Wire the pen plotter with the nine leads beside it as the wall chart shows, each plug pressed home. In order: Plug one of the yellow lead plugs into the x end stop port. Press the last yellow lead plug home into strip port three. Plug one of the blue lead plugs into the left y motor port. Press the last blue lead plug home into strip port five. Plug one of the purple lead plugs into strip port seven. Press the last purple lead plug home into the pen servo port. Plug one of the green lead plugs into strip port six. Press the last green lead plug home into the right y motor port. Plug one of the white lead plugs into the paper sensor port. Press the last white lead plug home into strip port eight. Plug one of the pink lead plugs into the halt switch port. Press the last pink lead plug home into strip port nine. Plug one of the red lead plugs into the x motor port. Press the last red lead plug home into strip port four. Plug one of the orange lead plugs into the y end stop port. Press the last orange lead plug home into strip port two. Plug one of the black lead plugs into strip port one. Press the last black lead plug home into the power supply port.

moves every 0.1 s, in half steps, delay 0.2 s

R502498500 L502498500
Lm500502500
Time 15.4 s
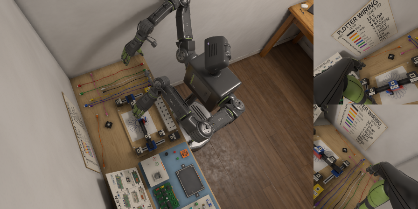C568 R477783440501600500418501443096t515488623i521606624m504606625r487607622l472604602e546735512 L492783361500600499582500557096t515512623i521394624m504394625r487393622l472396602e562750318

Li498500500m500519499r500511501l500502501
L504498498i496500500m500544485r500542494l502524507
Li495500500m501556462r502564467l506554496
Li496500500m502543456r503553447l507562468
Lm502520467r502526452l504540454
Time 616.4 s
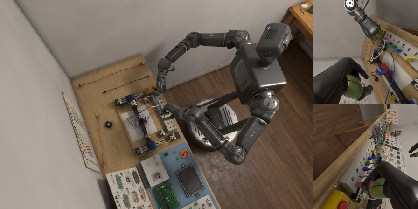C568 R511840408444580478540503408000t512544624i516555626m506545563r490542556l478541551e576803495 L522801354439575473541500409008t515470625i515436625m506457574r490460566l479461559e612784297

hold
R501522509
hold
hold
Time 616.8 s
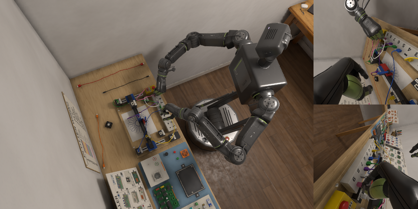C568 R511841408444580478540503408000t512544624i516555626m506545563r490543556l478541551e576803495 L522801354439575473541500409008t515470625i515436625m506457574r490460566l479461559e612784297

hold
R500514504
R501508502
R500504500t503503498i501492497m500499502r500500502l500499501
R502502499t503495500i500501499m500498507r500498506l501499503
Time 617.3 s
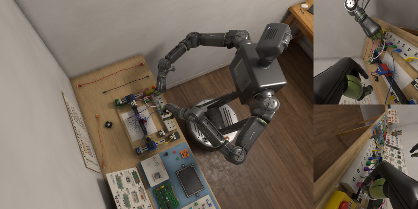C568 R511841408445581479540503408000t512544624i516554626m506545563r490542556l478541551e576803495 L522801354439575473541500409008t515470625i515436625m506457574r490460566l479461559e612784297

R502500499t502489500i499507499m500497508r500498505l501498507
R504496500t502489500i499508499m500499508r500498507l501499505
R511488503500500500500i499509500
R517478506i499507500r500500504l500500502
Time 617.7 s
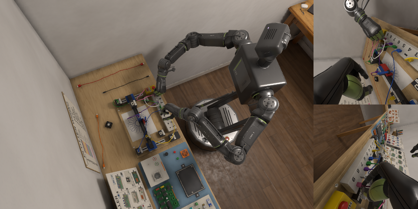C568 R511841408445581480540504408000t515537624i516556625m506543570r490541561l479540556e575803494 L521801354439575473541500409008t515470625i515436625m506457574r490460566l479461559e612784297

R522466510497500499500i499502500m500501502
R526456513495500499500i500499500l500500502
R523444515493500500500t500500501m500500501
R514434515494498501500e500474523
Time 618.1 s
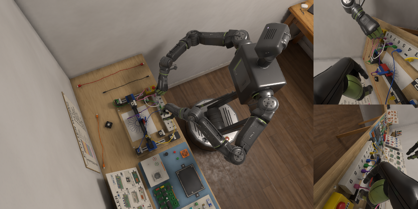C568 R515836409446581479540503408007t515531624i515563625m506544574r490540566l479539558e576802497 L521801354439575473541500409008t515470625i515436625m506457574r490460566l479461559e612784297

R504426519496498505500
R496426521496498509500
R493434520496500509500
R491444517495500508500
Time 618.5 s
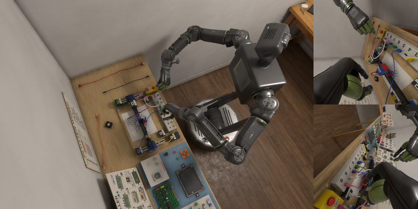C568 R517822413444579475541500409007t515531625i515562625m506543574r490540566l479540559e577797503 L521801354439575473541500409008t515470625i515436625m506457574r490460566l479461559e612784297

R493456516497500506500
R495466512499500505500
R499480505
hold
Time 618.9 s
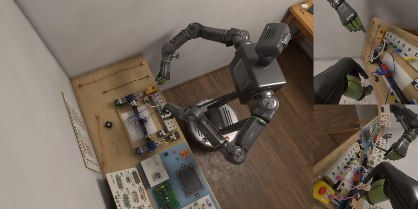C568 R514811416440575473541500409006t515531625i515562625m506543574r490540566l479540559e577793506 L521801355439575473541500409008t515470625i515436625m506457574r490460566l479461559e612784297

R500498500498500501500
hold
R503498501
hold
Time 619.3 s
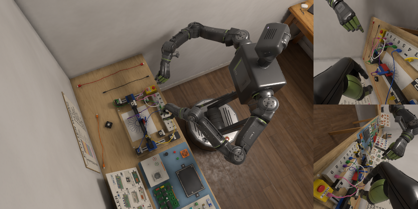C568 R514810417439574472541500409006t515531625i515562625m506543574r490540566l479540559e577792506 L521801354439575473541500409008t515470625i515436625m506457574r490460566l479461559e612784297

B505497506
B513492517
B523486529
L493502504500500500500 B533482539
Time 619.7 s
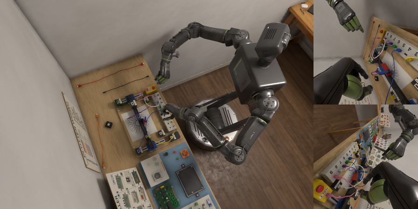C568 R513809415439574472542500409006t515531625i515562625m506543574r490540566l479540559e576792506 L522800353439574472542500409008t515470625i515436625m506457574r490460566l479461559e612784297

B541478549
B547474557
B551472562
B554471565
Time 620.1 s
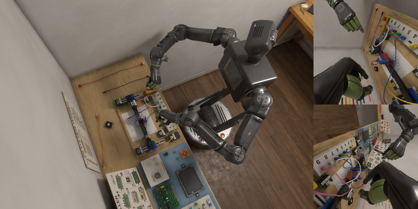C568 R498810402443574464553500415006t515531625i515562625m506543574r490540566l479540559e552793501 L513801342443574464553500415008t515470625i515436625m506457574r490460566l479461559e611784297

B554471566
B553472564
B550474560
B545476555
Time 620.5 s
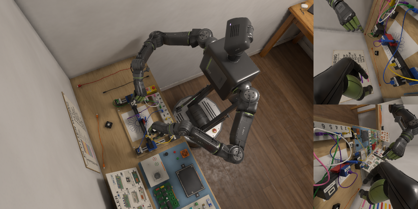C568 R477810379451574454568499427006t515531625i515562625m506543574r490540566l479540559e513792486 L505801323451574454568500427008t515470625i515436625m506457574r490460566l479461559e610784297

B538479547
B531483538
B522488527
B512493515
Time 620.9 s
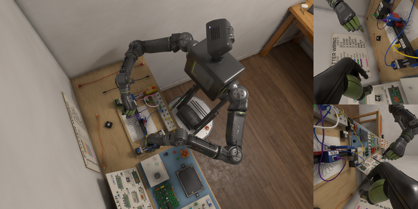C568 R465810357459574447579499438006t515531625i515562625m506543574r490540566l479540559e482792468 L501801306459574447579500439008t515470625i515436625m506457574r490460566l479461559e609784297

hold
hold
hold
hold
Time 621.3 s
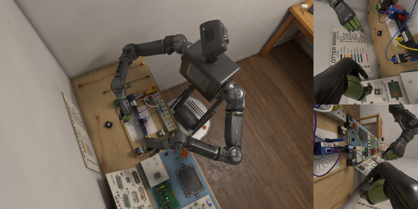C568 R463810351461574446581500442006t515531625i515562625m506543574r490540566l479540559e472792461 L501801301461574446581500442008t515470625i515436625m506457574r490460566l479461559e609784297

hold
hold
hold
hold
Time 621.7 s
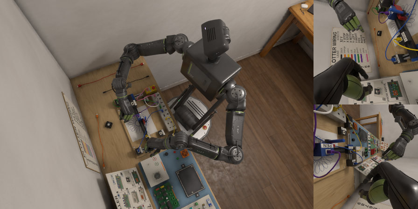C568 R463810351461574446581500442006t515531625i515562625m506543574r490540566l479540559e473792461 L501801301461574446581500442008t515470625i515436625m506457574r490460566l479461559e609784297

hold
hold
Re504512492
Re510528484
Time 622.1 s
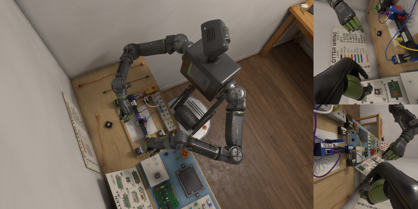C568 R463810351461574445581500442006t515531625i515562625m506543574r490540566l479540559e473792461 L501801301461574446581500442008t515470625i515436625m506457574r490460566l479461559e609784297

Re514538478
Re518544474
Re522546470
Re524546468
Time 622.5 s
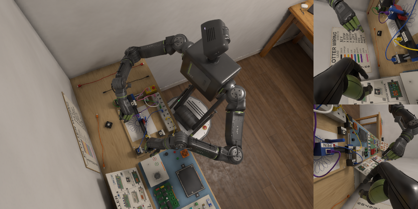C568 R463810351461574445581499442006t515531625i515562625m506543574r490540566l479540559e474797458 L501801301461574446581500442008t515470625i515436625m506457574r490460566l479461559e609784297

Re524542466
Re518528474
hold
hold
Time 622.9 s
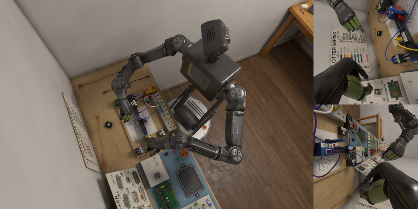C568 R463810351461574445581499442006t515531625i515562625m506543574r490540566l479540559e479807452 L501801301461574446581500442008t515470625i515436625m506457574r490460566l479461559e609784297

hold
R502498502
Rt500497500i499504500
R498498506502506498500t500496500i499505500
R492500510504514496500i500504500
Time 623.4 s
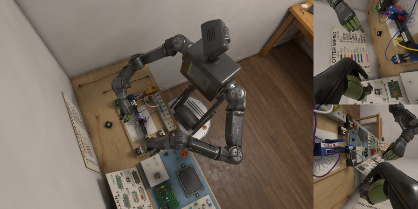C568 R463810351461574445581500442006t515531625i515562625m506543574r490540566l479540559e480808451 L501801301461574446581500442008t515470625i515436625m506457574r490460566l479461559e609784297

R486500516506522494500
R482502520508528494500
R476504524510536492500
R472504528510540488500
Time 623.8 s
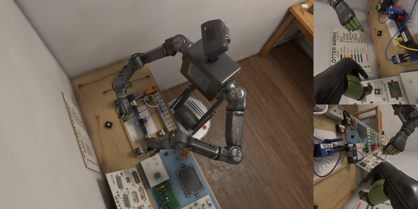C568 R461810354457577453573499432012t515527625i515566625m506543575r490540566l479540559e480808452 L501801301461574446581500442008t515470625i515436625m506457574r490460566l479461559e609784297

R468504530510544486500
R464506534510550484500
R462506536508552482500
R462506536506552482500
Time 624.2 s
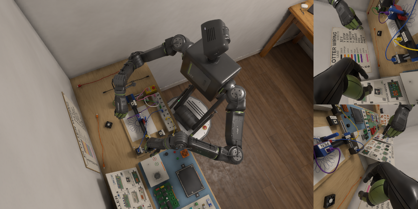C568 R454812360454584473549500413012t515527625i515566625m506543575r490540566l479540559e479807455 L501801301461574446581500442008t515470625i515436625m506457574r490460566l479461559e609784297

R460506536506552482500
R460506536504552480500
R458506536500552480500
R458506538498552480500
